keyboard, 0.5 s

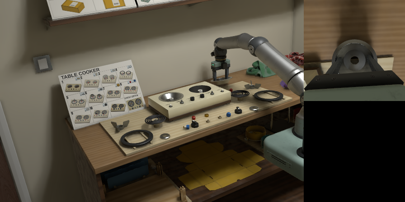R 362 636 1887, -1 100 3, 90 0 43, 78. Base. Camera 690, -4 36 93, 99 11 0

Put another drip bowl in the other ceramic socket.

> a53 r62 s69 i5 j2 z9
